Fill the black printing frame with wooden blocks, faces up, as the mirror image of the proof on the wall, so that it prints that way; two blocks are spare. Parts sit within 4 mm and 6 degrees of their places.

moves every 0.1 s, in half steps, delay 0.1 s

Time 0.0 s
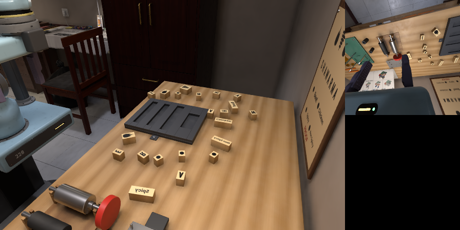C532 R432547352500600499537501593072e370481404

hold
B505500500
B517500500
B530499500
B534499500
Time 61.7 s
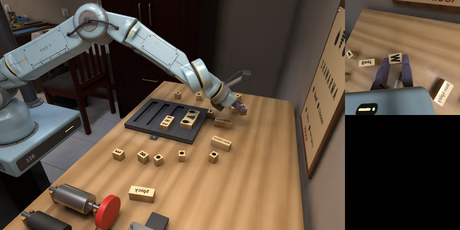C532 R554595401579561508510500400027e442530420

R409502422e464444464
R411502421
R411512421
R413524423
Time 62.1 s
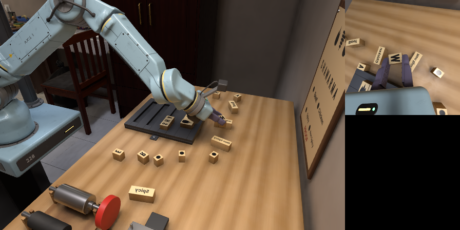C532 R534595385579561508510500400027e434517412

R429542438
R448554451
R471552471
R489534487
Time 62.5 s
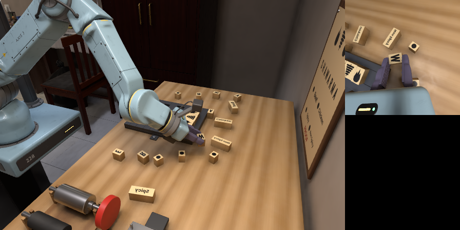C532 R518603372579561508510500401027e433515405

R498520498
R500516500
R500508500
hold
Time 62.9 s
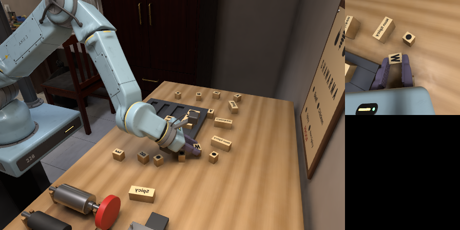C532 R517608370579561508510500400027e435518404

hold
R500500500500500500510
R500500500500500500507
hold
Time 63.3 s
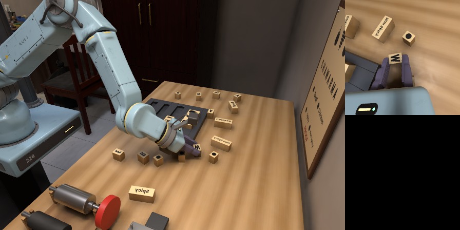C532 R517609370579561508510500400029e435518404

hold
R502498500
R502494496
R500484496
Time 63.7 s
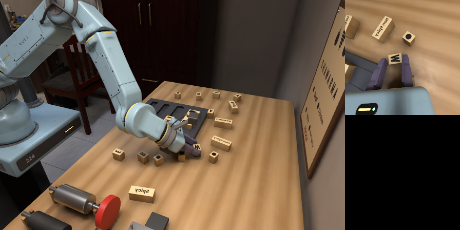C532 R517609370579561508510500400034e435518404

R500472496500500502500
R502466500499500506500
R506472501498500518500
R510476503499500526500
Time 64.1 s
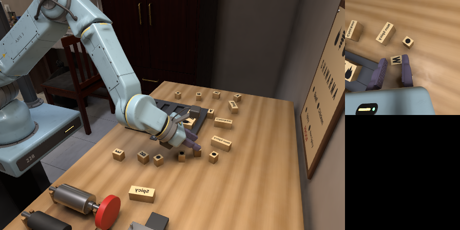C532 R517604369577563508510500400034e433515404

R510484499497500528500e504502520
R508496499498500532500e523524544
R506504501498500536500e532540555
R504504500496500539500e536550552
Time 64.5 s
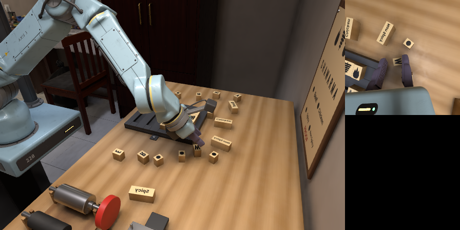C532 R519600369560580506510500401034e433516408

R500504500495500545500e541562542
R496506500494500553500
R492510497494502557500
R490512497494502555500
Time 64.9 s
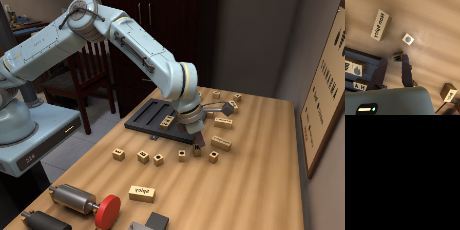C532 R519601369528596503510500401034e442528416

R490512497497500543500
R494508499497500528500
R496502498
R498502502500500504500
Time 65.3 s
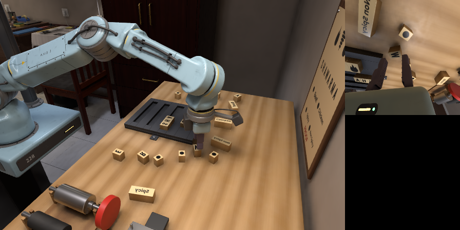C532 R517603369501600499510499400034e448540411

hold
hold
R502500500
hold
hold
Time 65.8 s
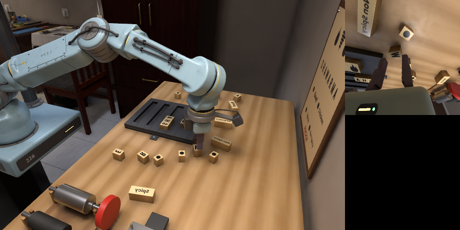C532 R517603369501600500510500400034e448541410

hold
R500512500
R500522500
R500528502
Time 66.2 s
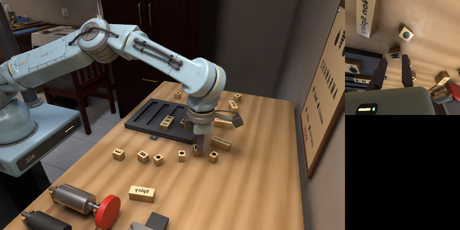C532 R517604369501600500510500400034e448541410

R500526500498502500500
R500518500
R500508500500500500485
R500502500
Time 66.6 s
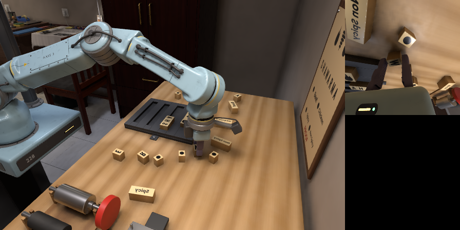C532 R517609369501600499509499400034e449543411

hold
hold
R500498500
R500482500
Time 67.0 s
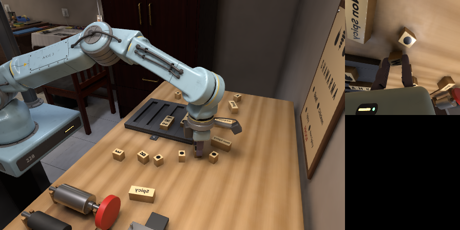C532 R517610369501600499509499400027e449543411

R498462502
R493442511500492500490
R489436523498480500500
R479454547494464499500
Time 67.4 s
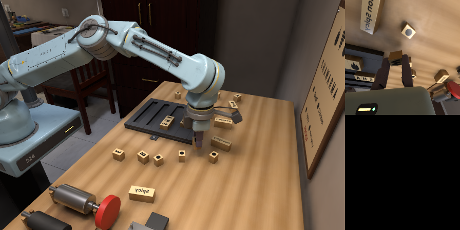C532 R517600370501600499514499401027e447539412

R469480568492450499500
R465494582492440499500
R467498586494436497500
R468502592494434497500e455450567
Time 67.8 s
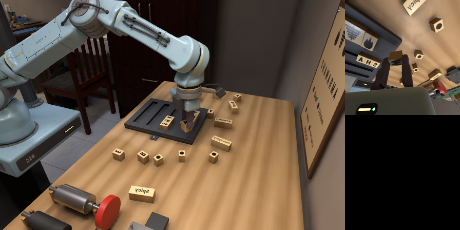C532 R510596385504600495550493414027e440527424

R470504594493436495500
R474508591493440495500
R477510585495444494500
R483510566498458496500
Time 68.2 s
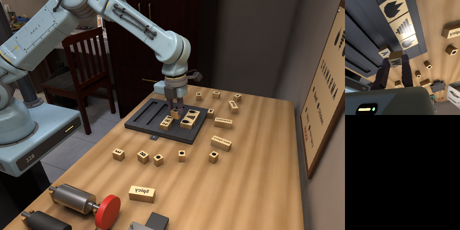C532 R504597405511599493584487447027e430516437

R491506541498474498500
R496504519500488500500
R499502506500496500500
R500500500
